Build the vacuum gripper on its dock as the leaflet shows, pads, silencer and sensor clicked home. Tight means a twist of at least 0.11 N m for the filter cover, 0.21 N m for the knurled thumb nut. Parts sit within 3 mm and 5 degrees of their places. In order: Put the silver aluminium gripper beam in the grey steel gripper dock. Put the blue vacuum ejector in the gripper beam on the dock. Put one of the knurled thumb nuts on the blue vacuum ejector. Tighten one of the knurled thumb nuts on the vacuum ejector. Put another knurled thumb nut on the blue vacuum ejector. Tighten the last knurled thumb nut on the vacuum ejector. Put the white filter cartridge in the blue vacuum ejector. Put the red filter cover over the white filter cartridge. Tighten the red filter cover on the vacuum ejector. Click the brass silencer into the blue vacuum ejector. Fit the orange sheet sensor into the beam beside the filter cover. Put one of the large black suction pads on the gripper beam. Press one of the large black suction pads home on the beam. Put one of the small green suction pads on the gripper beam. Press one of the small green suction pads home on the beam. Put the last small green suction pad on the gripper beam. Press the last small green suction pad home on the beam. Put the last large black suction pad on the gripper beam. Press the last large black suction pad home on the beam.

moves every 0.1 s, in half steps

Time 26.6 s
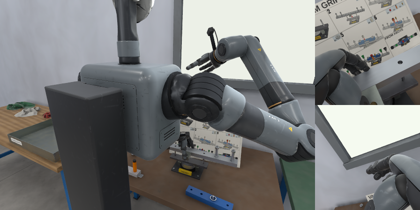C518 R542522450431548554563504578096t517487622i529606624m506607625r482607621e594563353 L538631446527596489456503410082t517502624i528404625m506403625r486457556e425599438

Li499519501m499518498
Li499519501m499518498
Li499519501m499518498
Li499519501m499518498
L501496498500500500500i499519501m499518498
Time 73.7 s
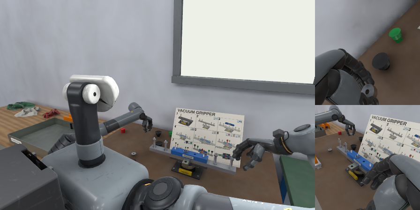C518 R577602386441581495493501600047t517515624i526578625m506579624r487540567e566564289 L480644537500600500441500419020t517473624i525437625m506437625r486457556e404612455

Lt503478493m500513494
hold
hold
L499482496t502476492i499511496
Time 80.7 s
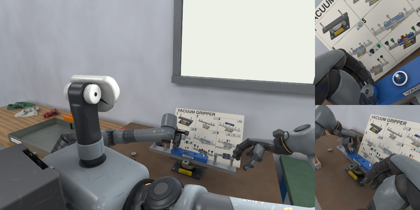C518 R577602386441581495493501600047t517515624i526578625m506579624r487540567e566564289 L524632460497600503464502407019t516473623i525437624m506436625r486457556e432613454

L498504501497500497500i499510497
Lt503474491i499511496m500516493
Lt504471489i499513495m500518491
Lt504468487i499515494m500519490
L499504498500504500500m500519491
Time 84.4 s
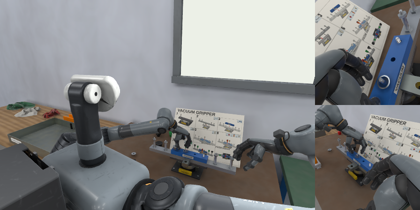C518 R577602386441581495493501600047t517515624i526578625m506579624r487540567e566564288 L532632459500600499408499460036t521476623i526424624m506424625r487460567e423611456

L469502509t497510501
L472502519t495509501
L480502531t494507500
R499500504 L492502536t493503500
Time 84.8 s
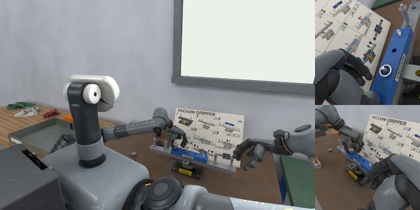C518 R577602385441581495493501600047t517515624i526578625m506579624r487540567e566564288 L527632462500600499408499460048t520488624i526424624m506424625r487460567e418612456

L506500532t494499500
R502500499 L520500523t496496500
L527500513t500495500
L530498501t502493500
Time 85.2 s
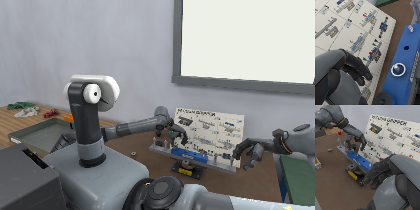C518 R577602386441581495493501600047t517515624i526578625m506579624r487540567e566564289 L529633468499600499408499460048t513488624i526424624m506424625r487460567e421611456

L528498489t504493500
L527500479t506492500
L520500469t508493500
L509500462t509497500
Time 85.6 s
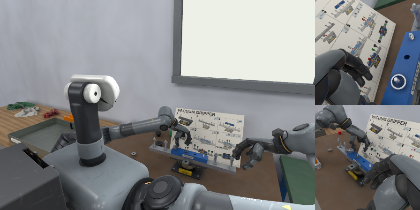C518 R577602386441581495493501600047t517515624i526578625m506579624r487540567e566564289 L534632466500600499408499460037t513477623i526424624m506424625r487460567e426611456

L493502462t507503500
L479502473t504506500
L471500488t499505500e471502502
L468502499t497506501e468498504
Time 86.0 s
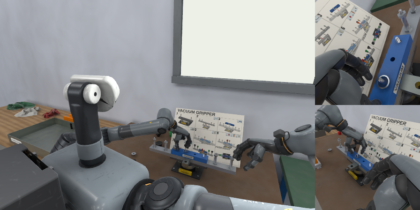C518 R577602385441581495493501600047t517515624i526578625m506579624r487540567e566564288 L533632459500600499408499460039t521479623i526424624m506424625r487460567e423612456

R499500502 L471502509t496504501
L475500520t494505501
L482500531t493504500
L490502536t492500500
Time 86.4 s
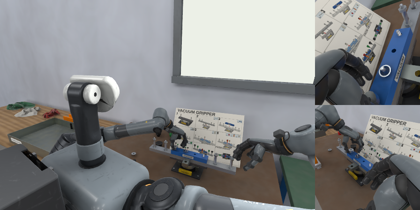C518 R577602385441581495493501600047t517515624i526578625m506579624r487540567e566564289 L527632462500600499408499460048t519488624i526424624m506424625r487460567e418611456

L506502534t494497499
R502502499 L520500525t496495499
L529500512t501496500
L530498503t503496500
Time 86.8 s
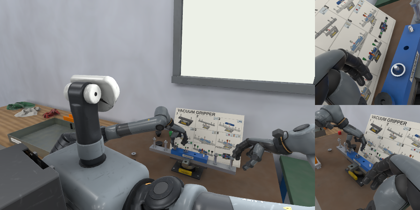C518 R577602386441581495493501600047t517515624i526578625m506579624r487540567e566564289 L530633468500600499408499460045t512486623i526424624m506424625r487460567e421610456

L527498492t505496500
L525500480
R501500498 L518500469t507496500
L507502462t508499501
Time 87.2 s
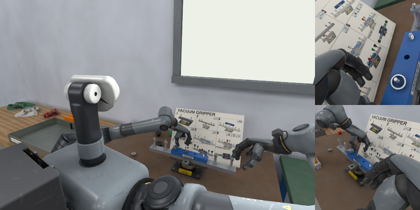C518 R577602386441581495493501600047t517515624i526578625m506579624r487540567e566564289 L534632466500600499408499460037t513478622i526424624m506424625r487460567e425610456

L493502462t507504501
L479504471t505507501
L469502488t502507501
L468500499t499505500
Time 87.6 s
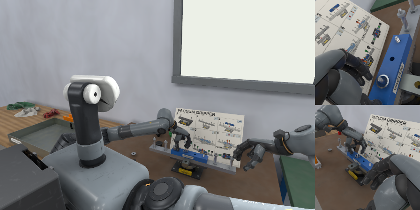C518 R577602385441581495493501600047t517515624i526578625m506579624r487540567e565564288 L532633459500600499408500460040t522481624i526424624m506424625r487460567e423612456

R499500504 L471502509t496504500
L474502518t495503500
L483500528t494502500
L494500535t493500500
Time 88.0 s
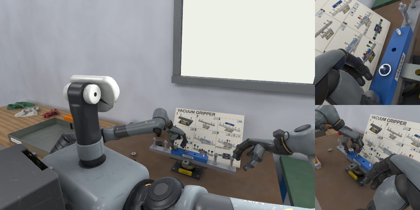C518 R577602386441581495493501600047t517515624i526578625m506579624r487540567e566564289 L527633461500600499408499460046t521486624i526424624m506424625r487460567e418612456

R501500502 L506500534t493497500
R502500499 L518500526t495494500
L527500513t498493500
L530500503t500495499
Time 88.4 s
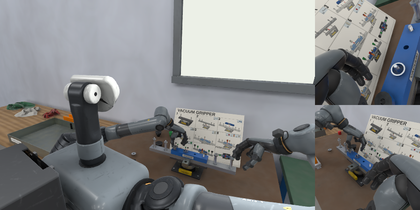C518 R577602386441581495493501600047t517515624i526578625m506579624r487540567e566564289 L529633468499600499408499460047t512487624i526424624m506424625r487460567e421611456

L529498491t503493499
L529496479t506490499
L519500471t505495500
R501500498 L509500466t507498501
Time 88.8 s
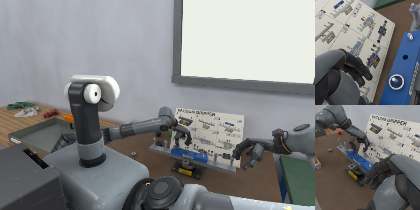C518 R577602386441581495493501600047t517515624i526578625m506579624r487540567e566564289 L534633465500600499408499460038t512478622i526424624m506424625r487460567e426611456

L492502467t507502501
L479502473t505505501e480502502
L471504486t503508501
L468502497t501509501
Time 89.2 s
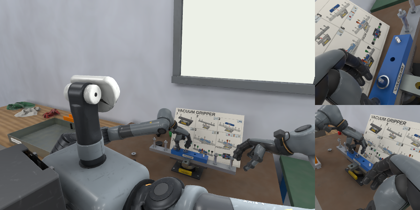C518 R577602385441581495493501600047t517515624i526578625m506579624r487540567e566564288 L532633459500600499408500460036t521476623i526424624m506424625r487460567e423611456

R497500503 L467502510t498510501
L472502519t496509501
L481502519t495507500
Lt494503500
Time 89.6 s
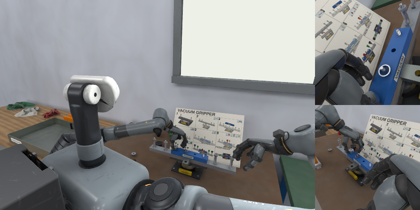C518 R577602386441581495493501600047t517515624i526578625m506579624r487540567e566564289 L527633461500600499408500460048t521488624i526424624m506424625r487460567e418612456

R501500502 Lt494499500
R502500499 L502500499t495497500
Lt497496500
L488498493t498495499
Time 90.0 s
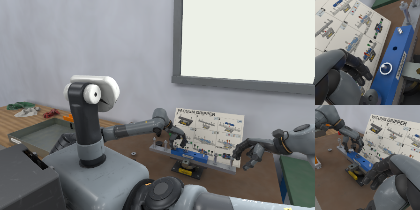C518 R577602386441581495493501600047t517515624i526578625m506579624r487540567e566564289 L527633462500600499408499460048t515488624i526424624m506424625r487460567e418612456

L476498489500496500500t500495499
L481500491499468498500t501496500
L493500496501434498500t502499500
L499500496501416498500
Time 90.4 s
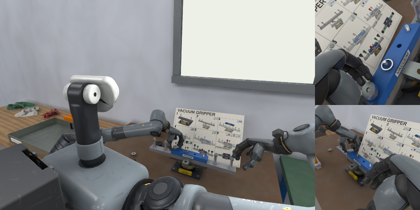C518 R577602386441581495493501600047t517515624i526578625m506579624r487540567e566564289 L523633460501600499421500439043t515483623i526424624m506424625r487460567e417613455

L501498498501412498500t502500500
L502500499501412498500t501500500
L501500498501412498500e576500487
L501498498502418499500e568466498
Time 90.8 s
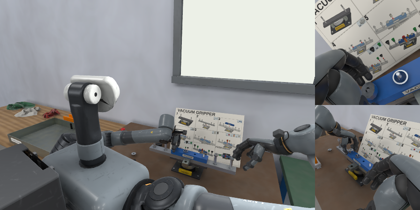C518 R577602386441581495493501600047t517515624i526578625m506579624r487540567e566564289 L523633460503600500474501403043t517483623i526424624m506424625r487460567e431615453

L503498497502422499500e552398520
L500498500502442499500e530390522
L495496506502472499500
hold
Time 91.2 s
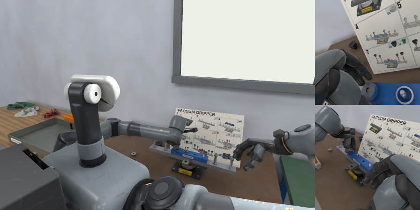C518 R577602386441581495493501600047t517515624i526578625m506579624r487540567e566564289 L523633460502600503516503401043t517483623i526424624m506424625r487460567e439599456

hold
Lm500501499e501492502
L502498499t500494500i499505500m500507499
L502496499t500488500i499511500m500512500e499486502
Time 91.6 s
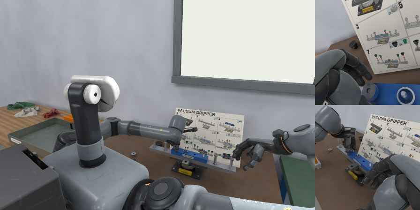C518 R577602386441581495493501600047t517515624i526578625m506579624r487540567e566564289 L523633460502600503515502401041t517482623i526425624m506425624r487460567e438598456

Li499511500m500511500e501486502
L501498502t500489500i499511500m500510500
L500500500t500501500i500499500m500499500
L500500500500506500500t501490497i500504499m500505498r500500499
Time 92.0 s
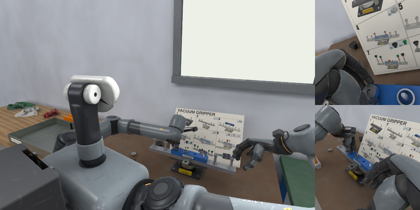C518 R577602386441581495493501600047t517515624i526578625m506579624r487540567e566564289 L523632460502600503515502401023t516474624i525434625m506435625r487460567e439596456

L502500499501536502500t503477492i499510497m500510495r500500497e464462513
L500500500503568503500t504468487i499516495m500516493e435442520
L498498501503584503500r500500497
L498498501501588504500t504469488i499516495m500517493r500500497e419498510
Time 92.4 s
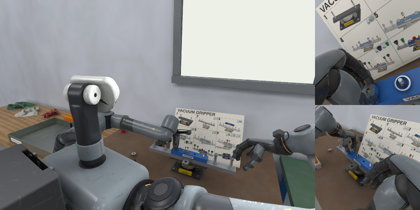C518 R577602386441581495493501600047t517515624i526578625m506579624r487540567e566564289 L523633460502600503481503402020t517471623i525435624m506435624r487460564e428589460

L501498502501586502500t503470488r500500497
L501498502502586501500r500500497
L498500501503588503500i499515495r500500497
L498500501503584503500
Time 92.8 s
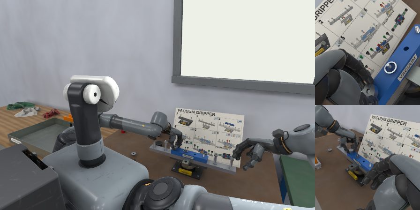C518 R577602386441581495493501600047t517515624i526578625m506579624r487540567e566564289 L523633460501600503420503440019t517471623i525435624m506435625r487459560e413589460

L501498502501568502500r500499497
L501498502500552500500e481486500
L501498502502546499500
L501498502502544501500r500499499
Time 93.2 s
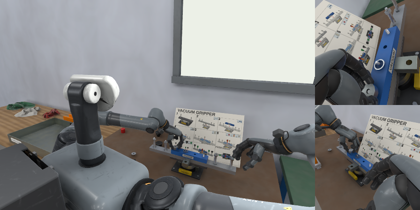C518 R577602386441581495493501600047t517515624i526578625m506579624r487540567e566564289 L523633460502600503403503475019t517471623i525435624m506435625r487459557e408586460

L501498502501542502500
L501498502501542502500
L500500500501544502500
L500500500502544501500
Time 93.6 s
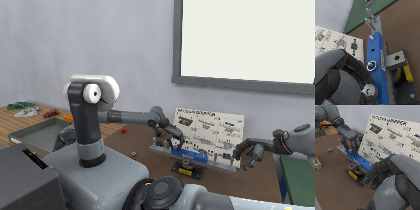C518 R577602386441581495493501600047t517515624i526578625m506579624r487540567e566564289 L523633460502600503401502512019t517471623i525435624m506435625r486458557e409585460

L500500500502542501500
L500500500501542502500
L500500500501542502500
L500500500501544504500
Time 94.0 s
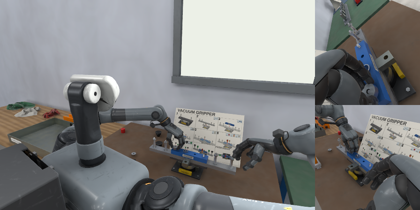C518 R577602386441581495493501600047t517515624i526578625m506579624r487540567e566564289 L523632460503600503408502539019t517471623i525436624m506435625r486458557e413587460

L500500500501544504500
L500500500502544501500
L498500501502542501500e534498500
L498500501501542504500
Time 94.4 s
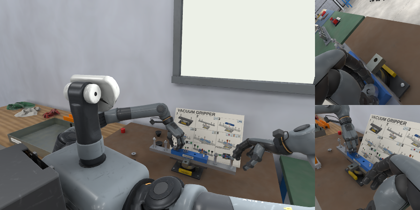C518 R577602386441581495493501600047t517515624i526578625m506579624r487540567e566564289 L523632460503600503428500569019t518471623i525435624m506435624r486458557e420588460

L500500500501544504500
L500500500503544503500
L498500499502544501500
L498500499502544501500t499469487r500499500
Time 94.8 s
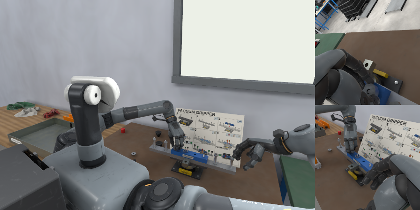C518 R577602386441581495493501600047t517515624i526578625m506579624r487540567e566565289 L523632460503600503450499587019t520471623i525436624m506436624r486458557e429589459

L498500499501542504500
L498500499501542504500e545484490
L498500501502544501500
L498500499502542501500
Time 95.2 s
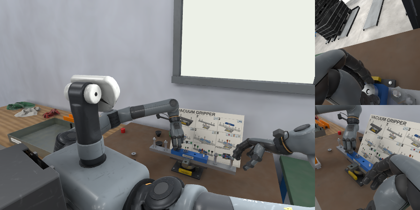C518 R577602386441581495493501600047t517515624i526578625m506579624r487540567e566564289 L523632460503600502483498599019t520471623i525436624m506436624r486457557e438588457

L499500498503532503500t497470488
L500498500502522501500
L500500500500500500500t495470488
hold
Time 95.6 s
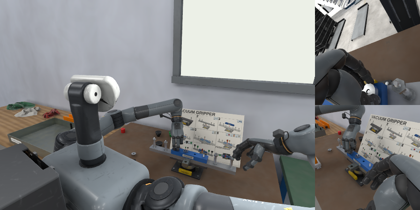C518 R577602386441581495493501600047t517515624i526578625m506579624r487540567e566564289 L523633460503600502497498600018t521471623i525436624m506437624r486457557e442588456

hold
hold
Lt495470488
hold
L500500500500514500500
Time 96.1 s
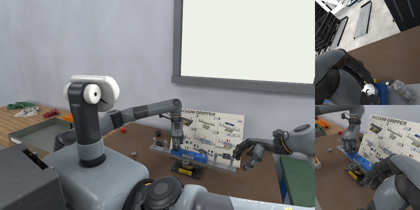C518 R577602386441581495493501600047t517515624i526578625m506579624r487540567e566564289 L523633460503600502495498600018t520471623i525436624m506436624r486457557e442588456

L500500500502532501500t494470488
L500500500502542501500
Re500500500 L499500498502544501500e539486484
L499498498501536502500
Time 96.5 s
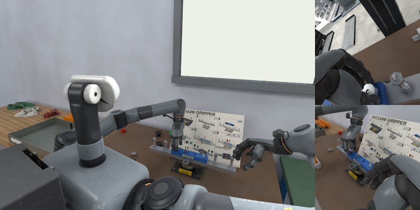C518 R577602386441581495493501600047t517515624i526578625m506579624r487540567e566564289 L523633460503600502520497598019t520471623i525436624m506437624r486457557e448587453

Lt493469487
hold
hold
Lt496478492i500510497m500511496
Lt498493498i500503499m500503499
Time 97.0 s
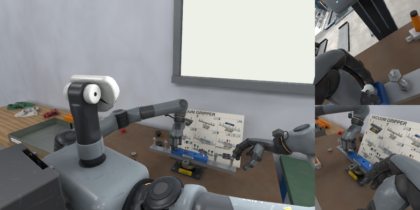C518 R577602386441581495493501600047t517515624i526578625m506579624r487540567e566564289 L523633460502600502527498596019t520471623i525436624m506436624r486457557e450586453

Lt500501500i500499500m500499500
Lt499501500i500499500
L500500500t498502500i500498500m500498500
Lt498502500i500498500m500498500
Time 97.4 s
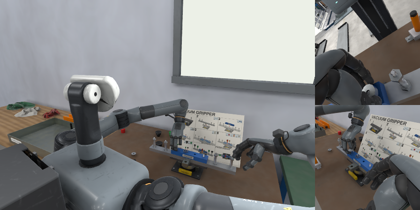C518 R577602386441581495493501600047t517515624i526578625m506579624r487540567e566564289 L523632460503600502527498596023t522474624i525434625m506435624r486457557e450586453

Lt497506500i501494500m500493500r500501502
Lt496510500i501490500m500488500r500502505
Lt496510500i501492500m500491500r500503507
Lt498505500r500502507
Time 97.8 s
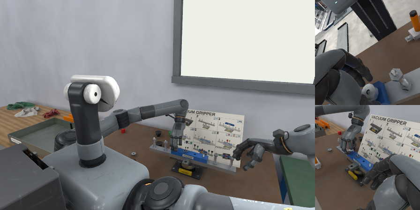C518 R577602386441581495493501600047t517515624i526578625m506579624r487540567e566564289 L523633460502600502528497596041t518483624i526425625m506424625r487459561e451586452

Lt499501500
Lr500500503
L500494500
L498474501500496500500t500499500
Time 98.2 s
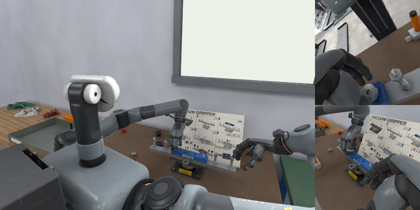C518 R577602386441581495493501600047t517515624i526578625m506579624r487540567e566564289 L523632460502600502528497596044t517484624i526424625m506423624r487460566e451586452

L494450500501490502500
L484434501501480504500e476466509
L470428503500468506500e459462517
L450436509500464506500
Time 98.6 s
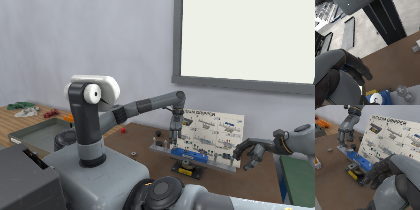C518 R577602386441581495493501600047t517515624i526578625m506579624r487540567e566564289 L519619461499600503514497599043t517483624i526424625m506423624r487460566e445579455

L435450514500464506500t499497500i500502500m500503500
L426466518499462509500t500495500m500502500
L422476519496462507500t501484497i499507499m500507498r500500498
L418486519496464507500t500496500i500502500m500502500r500500501e404490508
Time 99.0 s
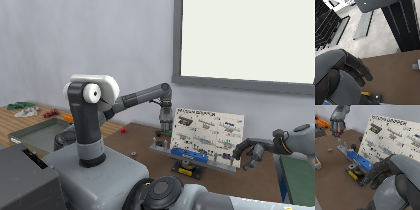C518 R577602386441581495493501600047t517515624i526578625m506579624r487540567e566564289 L504611464493600502486497599034t517477623i526427624m506426624r487460566e427577459

L416494519496464507500t500503500i500500501m500500501r500500501e402488501
L416498519496464507500m500498501
L416502519496462507500i500499500
L416506519494464508500
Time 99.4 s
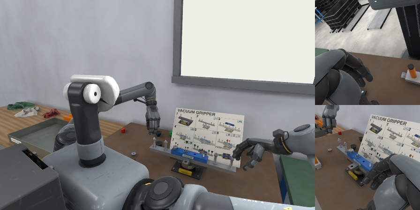C518 R577602386441581495493501600047t517515624i526578625m506579624r487540567e566564289 L486610468487599497459498591036t517480623i526427625m506427625r487460567e406575458

L417508521494464506500
L418512521495464506500
L416514519495464506500
L416516519494464506500
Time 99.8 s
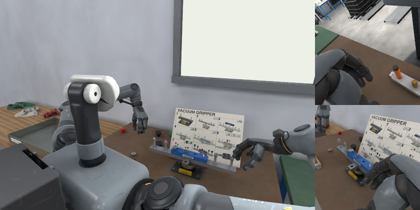C518 R577602386441581495493501600047t517515624i526578625m506579624r487540567e566564289 L467613472485598489436498577037t517480623i526427625m506427624r487460567e388573453

L417516521494462506500
L417518521493464504500
L416520519493464504500
L416520519493464504500
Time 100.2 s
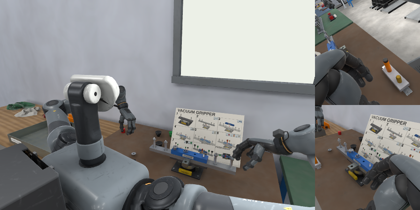C518 R577602386441581495493501600047t517515624i526578625m506579624r487540567e566564289 L451616476485597481419499559037t517480623i526427625m506427624r487460567e374570443

L416522519493464504500
L418524519492464502500
L418524519492462502500
L418526521492462502500
